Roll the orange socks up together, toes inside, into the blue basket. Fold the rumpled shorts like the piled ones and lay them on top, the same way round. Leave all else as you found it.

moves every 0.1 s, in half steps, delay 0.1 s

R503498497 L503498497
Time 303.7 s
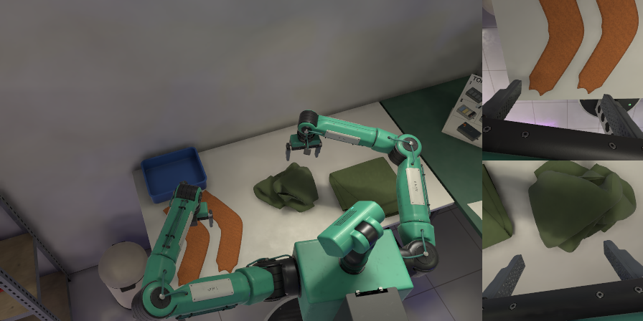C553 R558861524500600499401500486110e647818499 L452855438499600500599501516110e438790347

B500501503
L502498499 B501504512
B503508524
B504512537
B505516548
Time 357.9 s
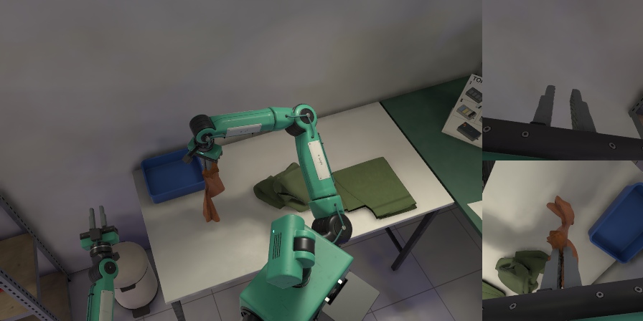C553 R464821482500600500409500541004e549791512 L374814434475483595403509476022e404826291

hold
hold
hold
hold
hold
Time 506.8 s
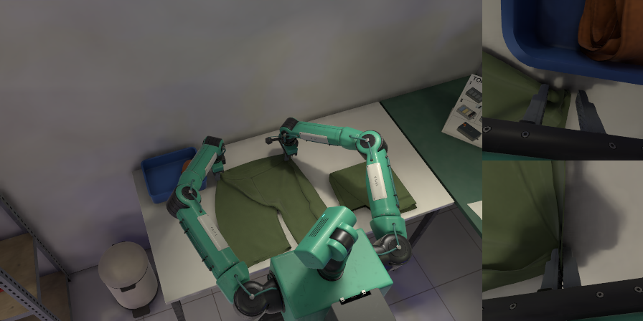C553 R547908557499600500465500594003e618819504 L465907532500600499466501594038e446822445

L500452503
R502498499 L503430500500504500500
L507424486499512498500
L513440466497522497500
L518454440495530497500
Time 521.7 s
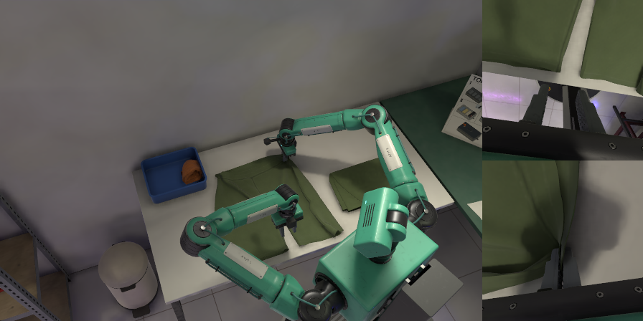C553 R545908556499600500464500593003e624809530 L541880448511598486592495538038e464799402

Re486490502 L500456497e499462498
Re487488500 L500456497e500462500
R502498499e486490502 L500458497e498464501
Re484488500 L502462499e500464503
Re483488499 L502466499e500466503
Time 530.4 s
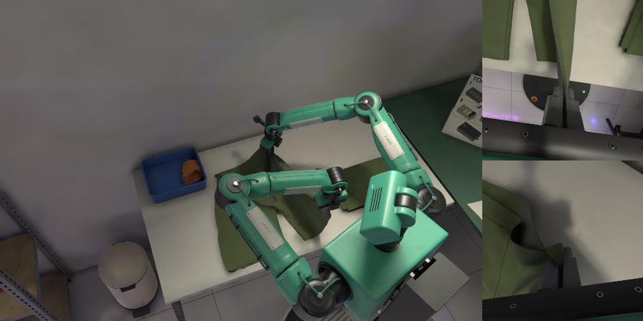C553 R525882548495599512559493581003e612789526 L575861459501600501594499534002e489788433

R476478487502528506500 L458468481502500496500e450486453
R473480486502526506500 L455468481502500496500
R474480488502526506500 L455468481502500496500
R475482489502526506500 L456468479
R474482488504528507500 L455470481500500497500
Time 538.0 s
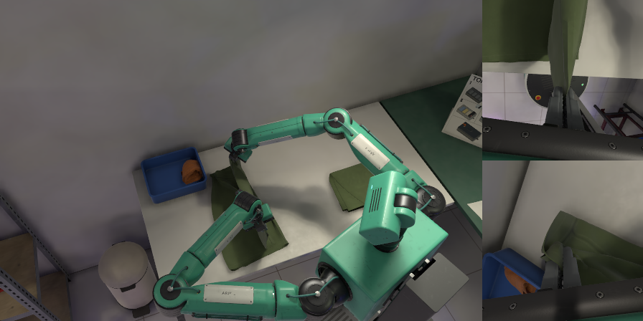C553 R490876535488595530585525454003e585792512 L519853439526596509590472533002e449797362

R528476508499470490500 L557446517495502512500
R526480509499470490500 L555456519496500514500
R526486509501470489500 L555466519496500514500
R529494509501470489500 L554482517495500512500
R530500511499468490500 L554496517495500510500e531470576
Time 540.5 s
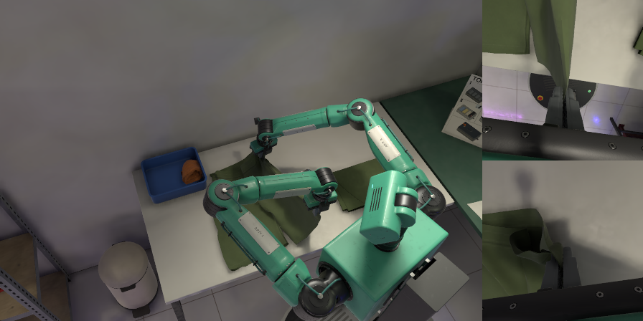C553 R517886545493599515587498550003e607798525 L566860456500600499594500534002e481785426

hold
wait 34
R504502499502492499500 L510506499
R510506502500484497500 L518514503
R518510506499478496500 L528524508
R523512509499472496500 L535532510
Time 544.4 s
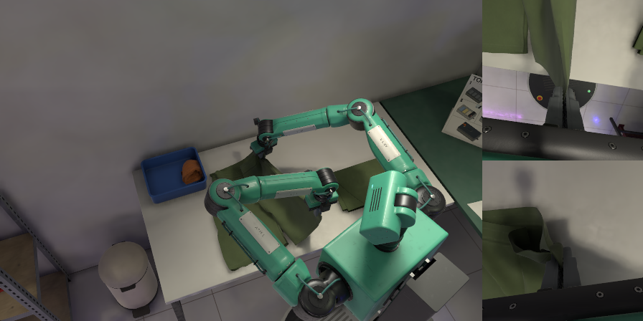C553 R518887546494599515583497556003e608799526 L568862457500600499594500534002e484787429

R525514508500468494500 L539536509501498502500
R525514508500468494500 L537534510
R524514506498468494500e508508504 L537532510
R524514506498468494500e508508504 L536534511
R521512506500468494500e508510504 L536534511
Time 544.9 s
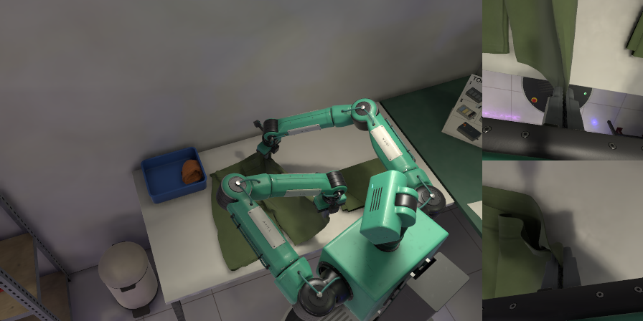C553 R524892548495599512563494577003e613800528 L578871461500600500594500535002e493793437

R522512505500470494500 L535532510
R524512506498470494500 L535532510
R524512506498468494500 L533532508
R520512504499468496500 L535532510
R518510503497468497500 L535530510
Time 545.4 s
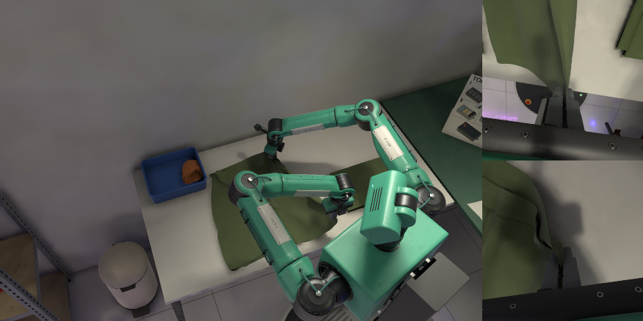C553 R530896550496600509539493592003e617803529 L587880464500600500594501535002e502799444

R520510504497468497500 L533530508
R518508506497468497500 L533530508
R517510504497468497500 L533530508
R520510504497468497500 L532532507502500499500
R520512504497468497500 L531532508
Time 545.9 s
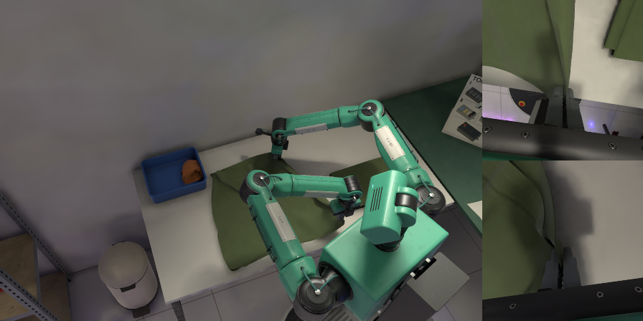C553 R535898552497600506513494599003e620805530 L595888467500600500594501535002e510804447

R520510504497468497500 L532532510
R520514504497470497500 L531534508
R520516504497468497500 L531536508
R520520504497468497500 L529536509e526542506
R520520504497470497500 L528536508e524558503
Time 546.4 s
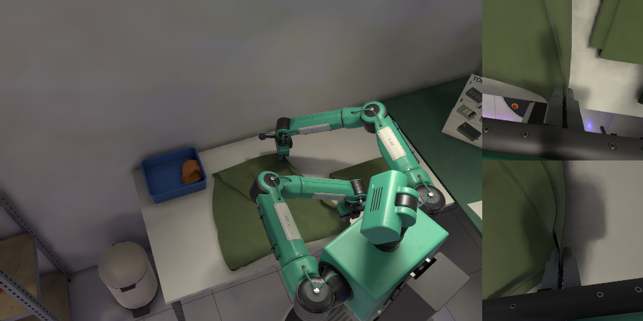C553 R540903554499600502481498598003e623809531 L604899470500600500594500535002e520813451

R517518504497476497500 L522532505e518558500
R513512502499482498500 L515524503e512544498
R506504500500490500500 L508510501e503524497
R502500499500496500500 L503502497e502512499
hold
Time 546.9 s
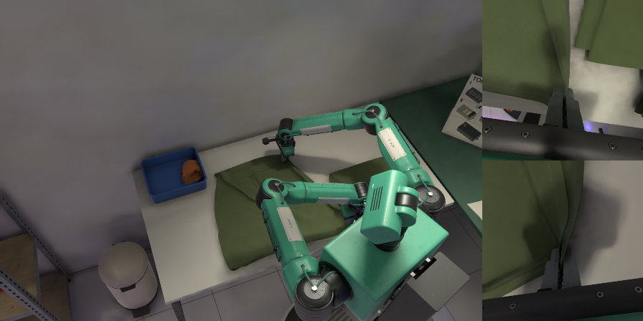C553 R544907555500600500465500594003e625812531 L608905472500600500594500535002e523822451

hold
hold
R500496497500500500540
R500496497500500500540
R500496497500500500540
R500498497500500500522
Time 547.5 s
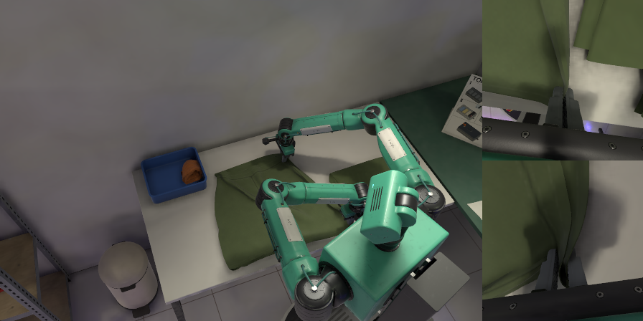C553 R544907555500600500465500594024e625812531 L608905472500600500594500535002e522822451

hold
hold
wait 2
R497490503
R492474515
R491458523500506500500
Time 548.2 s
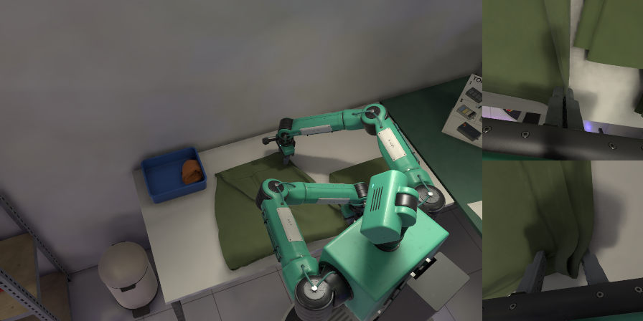C553 R543906556500600500465500594046e624811531 L608905472500600500594500535002e522822451

R493448522500518500500
R496450517502530499500
R498456510502536499500
R500468503500536500500
R503478500500538500500
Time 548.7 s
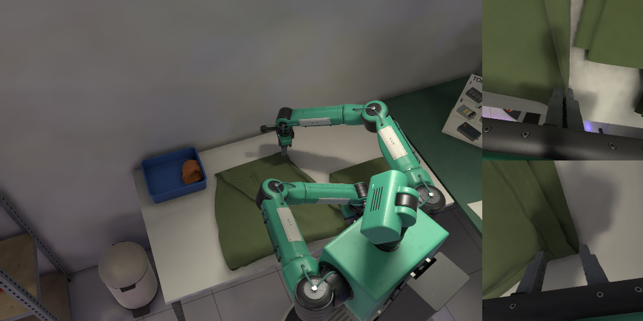C553 R542895561500600500487500599046e624806531 L608905472500600500594500535002e522822451

R503488500500538500500e496492498
R502492499500538500500e493494498
R500496497500538500500e493498498
R502498496500538500500
R502498496500538500500
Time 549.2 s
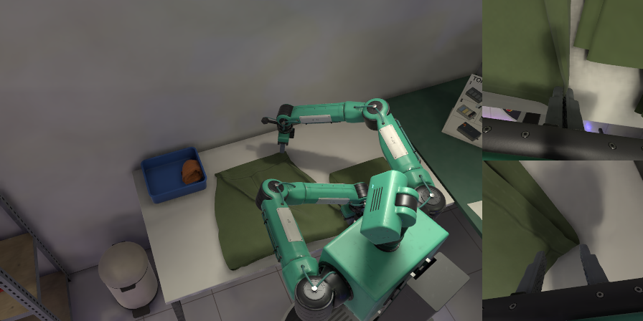C553 R542893562500600500521500598046e624804531 L608905472500600500594500535002e522822451

R503498497500538500500
R503498497500536500500
R503498495502536499500
R503498495502538499500
R503498495501538502500
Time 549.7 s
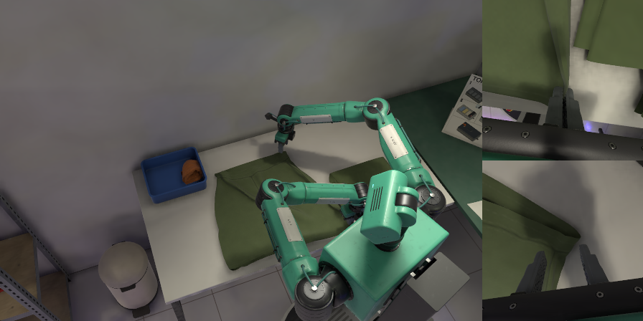C553 R543893561500600500553500585046e624803531 L608905472500600500594500535002e522822451

R503498495501538502500
R504498492500538500500
R504498492500538500500
R504498492500538500500
R505498490500538500500e494496500
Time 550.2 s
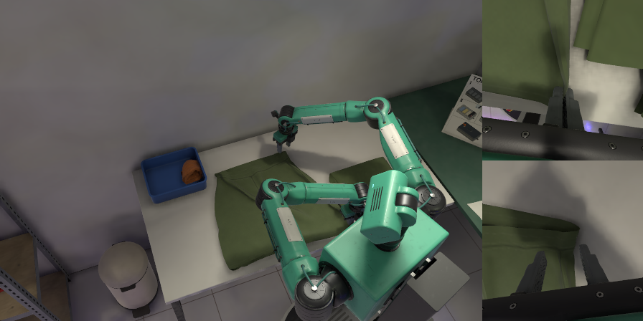C553 R544893560500600500579500562046e625802531 L608905472500600500594500535002e522822451

R504500489500536500500e493492498
R504500489500534500500e496494498
R504498489500526500500e497500500
R504498492500518500500
hold
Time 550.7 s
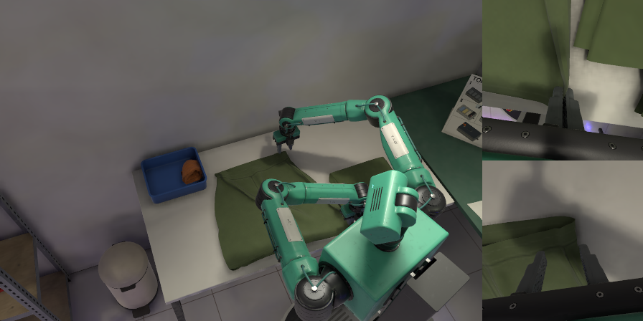C553 R545894558500600500593500538046e626800531 L608905472500600500594500535002e522822451

hold
R502504496500500500507
R502514493
R505524490
R507530489
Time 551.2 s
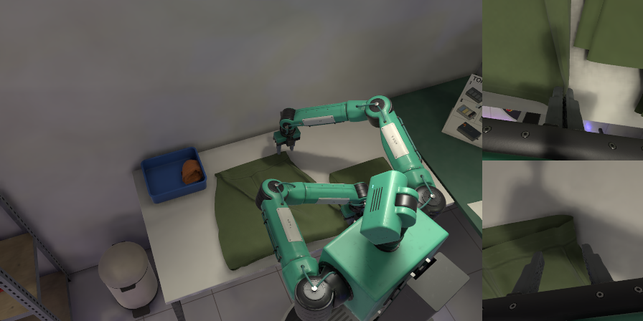C553 R545896558500600500594500534053e626802531 L608905472500600500594500535002e522823451

R507534489
R507534489
R507534489
R508532488
R507526489
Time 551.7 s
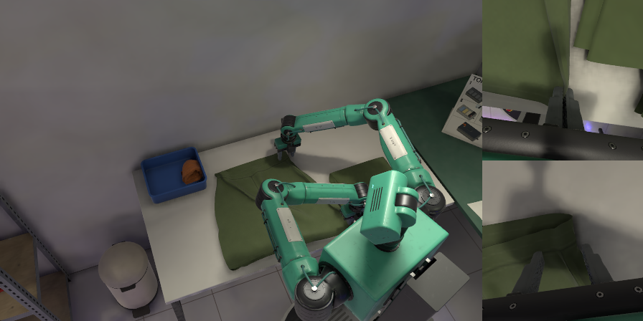C553 R547905556500600500594500534053e626806532 L608905472500600500594500535002e522823451

R505518493
R502508496
hold
hold
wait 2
R502498499502500499460
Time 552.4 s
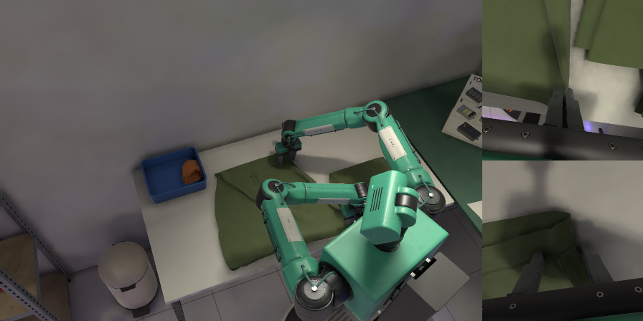C553 R548909555500600500594500534053e626808532 L608905472500600500594500535002e522823451

R504498499502500499460
R507498499500500500460
R508496501
R508496501
R507498499
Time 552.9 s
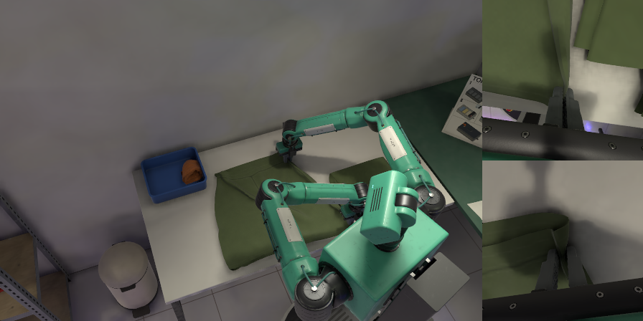C553 R549909555500600500594500534013e627807532 L608905472500600500594500535002e522823451

R507498499
R508498501
R508498501
R508498501
R506498500
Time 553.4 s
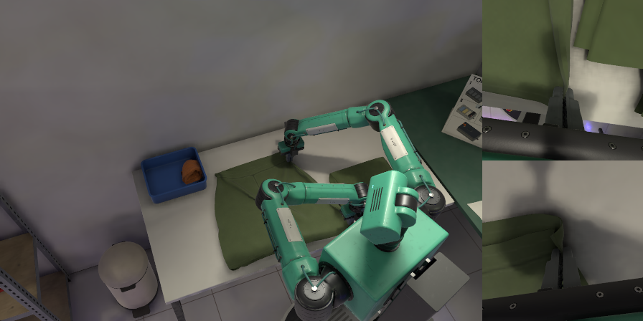C553 R551909556500600500594500534003e629807532 L608905472500600500594500535002e522823451

R506498500
hold
hold
hold
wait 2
R493488495 L488488492
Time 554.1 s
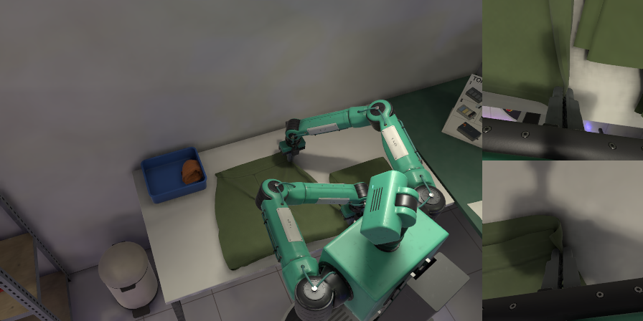C553 R552909556500600500594500534003e629807532 L608905472500600500594500535002e522823451

R484478490503500500500 L474476488
R473466486 L457462484
R467460483504500502500 L448452479
R463458481504500502500 L444446477
R463458481504500502500 L442446475
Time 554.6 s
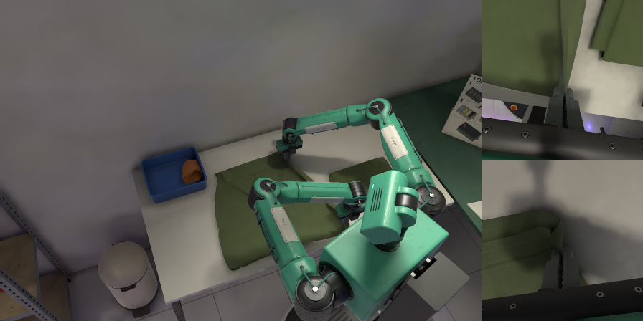C553 R546902554499600502594500534003e626803531 L599897468500600501594499535002e510816448

R463456484504500502500 L444444477
R463458484504500502500 L444444477
R462458483506500500500 L447442477
R465458483506500500500e468480490 L445442476
R465460483504500502500e470476489 L445442476
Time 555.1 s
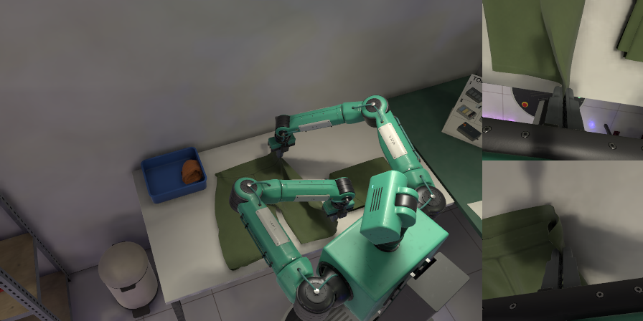C553 R536892550498600506594500534003e620797530 L584882463500600500594499535002e495805440

R465460483504500502500e470480489 L447444477
R463462484504500502500 L447444477
R463460484504500502500 L447444477
R463458484504500502500 L445444478
R463458484507500502500 L447444477500500500500
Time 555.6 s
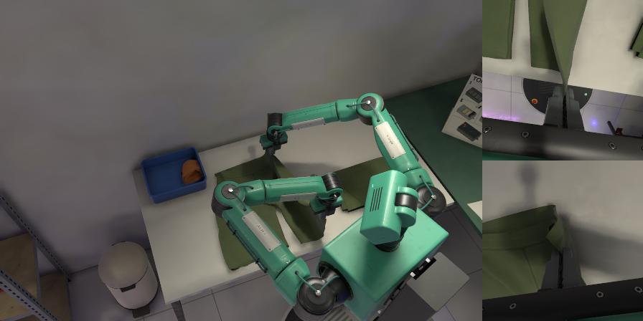C553 R527882547497600509594500534003e613792527 L570868458500600501594499535002e482796429

R466458484 L448442476500500497500
R465458483504500502500 L449440477
R463458484505500503500 L448442479500500497500
R462462483507500502500 L447446477500500497500
R460470484507500502500 L440458475502500496500
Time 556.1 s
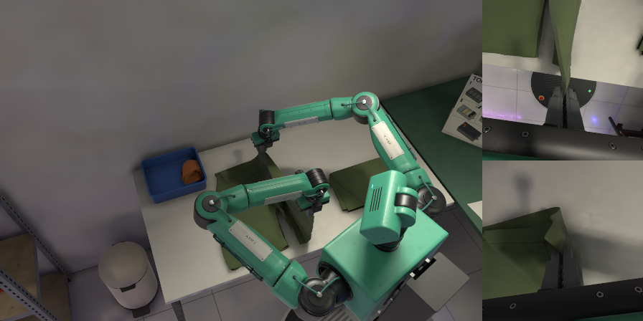C553 R517872543495599514594500534003e607787523 L556853452503600501594497535002e469789413

R458482481507500502500 L435476473503500495500
R458500481507500502500 L433502473502500493500e449518415
R459514482505500503500 L435524473502500490500
R463526484505500503500 L442542475504500492500
R466530487505500503500 L447550477504500492500
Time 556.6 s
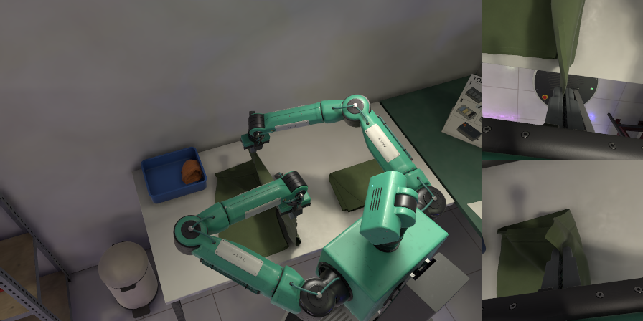C553 R506871539493598519594500534003e597789519 L539852446510599504593489534002e456795391

R467534486 L449552480502500493500
R469532485504500502500 L449552480502500493500
R469532485507500502500 L451552479504500492500
R467532486507500502500 L448550479504500492500
R467532486505500503500 L448552479503500495500
